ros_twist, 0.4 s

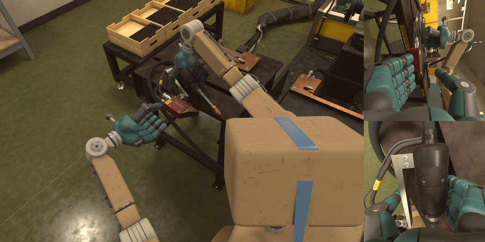R 695 -496 44, 12 8 -99, -42 -90 -12, 106, tips 0 -68 181, 43 64 184, 14 64 184, -14 64 184, -43 64 184. L 626 -217 99, -10 -98 -14, -12 -13 98, 55, tips 0 42 181, 43 -39 183, 14 -39 183, -14 -39 183, -43 -39 183. Camera 95 208 856, 43 -47 -77, -78 -63 -5

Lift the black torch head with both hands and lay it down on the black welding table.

right_twist: {linear: {x: 0.003, y: -0.002, z: 0.002}, angular: {x: 0.08, y: -0.04, z: -0.36}}
right_gripper: {position: 0.091}
right_thumb: {thumb_x: 0.000, thumb_y: 0.000, thumb_z: 0.000}
right_index: {index_x: 0.000, index_y: 0.000, index_z: 0.000}
right_middle: {middle_x: 0.000, middle_y: 0.000, middle_z: 0.000}
right_ring: {ring_x: 0.000, ring_y: 0.000, ring_z: 0.000}
right_little: {little_x: 0.000, little_y: 0.000, little_z: 0.000}
left_twist: {linear: {x: 0.058, y: -0.031, z: -0.073}, angular: {x: -0.05, y: -0.04, z: 0.00}}
left_gripper: {position: 0.055}
left_thumb: {thumb_x: 0.000, thumb_y: 0.000, thumb_z: 0.000}
left_index: {index_x: 0.000, index_y: 0.000, index_z: 0.000}
left_middle: {middle_x: 0.000, middle_y: 0.000, middle_z: 0.000}
left_ring: {ring_x: 0.000, ring_y: 0.000, ring_z: 0.000}
left_little: {little_x: 0.000, little_y: 0.000, little_z: 0.000}
